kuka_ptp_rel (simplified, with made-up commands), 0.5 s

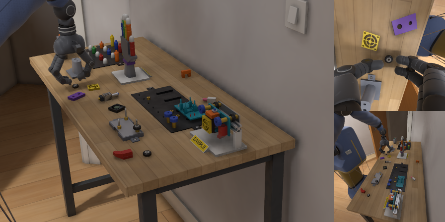R joints 130 -2 -104 117 -57 28 15, 479 224 26, 0 0 -100, -95 -30 0, 27, tips 0 -25 159, 15 24 160, -15 24 160. Torso joints 404. Base. Camera 449 -1667 759, 17 89 -42, 98 -21 -5

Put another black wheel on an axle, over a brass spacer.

PTP_REL {A1 -1.91, A2 -0.56, A3 -1.32, A4 0.42, A5 0.37, A6 -2.54, A7 0.11}
GRIP(27.6)
